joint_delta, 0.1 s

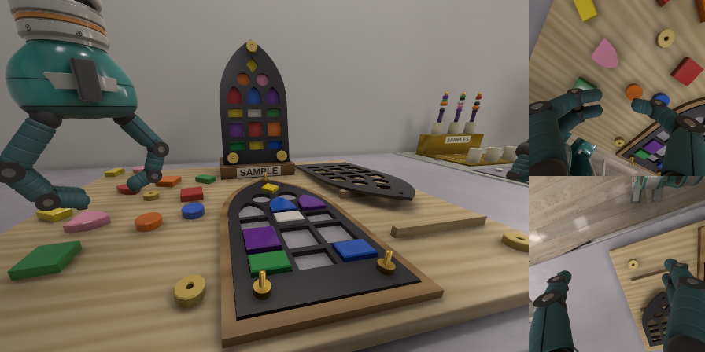R joints 134 100 -108 132 -76 78 145, 375 -300 931, 0 0 -100, 0 100 0, 126, tips 0 -75 146, 12 74 147, -12 74 147. L joints 134 76 -112 130 -80 65 36, 392 191 887, 0 -1 -100, 78 -62 1, 36, tips 0 27 130, 12 -26 131, -12 -26 131. Torso joints 408. Base. Camera 192 5 980, 95 5 -31, 6 -100 0

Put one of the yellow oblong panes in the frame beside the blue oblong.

R501500501500500501500500 L488585473468494519501501t500500500i500500500m500500500 B500500500
